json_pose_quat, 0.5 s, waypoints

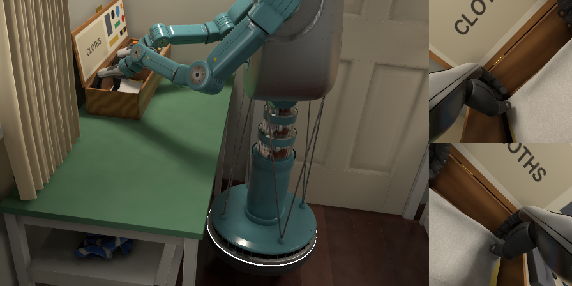R 624 -90 778, 21 1 -98, 98 2 21, 16, tips 15 31 125, 21 63 126, 4 63 126. L 628 100 775, 21 1 -98, -98 -2 -21, 15, tips 15 -32 124, 21 -63 126, 4 -61 125. Base. Camera 94 1512 1493, 8 -85 -52, -99 -13 7
{"right": {"position": [0.624, -0.090, 0.778], "rotation": [0.073, 0.697, 0.710, 0.077], "gripper": 0.016, "thumb": [0.015, 0.031, 0.125], "index": [0.021, 0.063, 0.126], "middle": [0.004, 0.063, 0.126]}, "left": {"position": [0.628, 0.100, 0.775], "rotation": [0.078, -0.710, 0.696, -0.071], "gripper": 0.015, "thumb": [0.015, -0.032, 0.124], "index": [0.021, -0.063, 0.126], "middle": [0.004, -0.061, 0.125]}, "base": [0.000, 0.000, 0.000]}

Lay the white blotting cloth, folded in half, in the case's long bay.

{"right": {"position": [0.618, -0.089, 0.780], "thumb": [0.015, 0.030, 0.124], "index": [0.021, 0.063, 0.125], "middle": [0.004, 0.062, 0.125]}, "left": {"position": [0.621, 0.100, 0.778], "gripper": 0.017, "thumb": [0.015, -0.031, 0.124], "middle": [0.004, -0.064, 0.125]}}
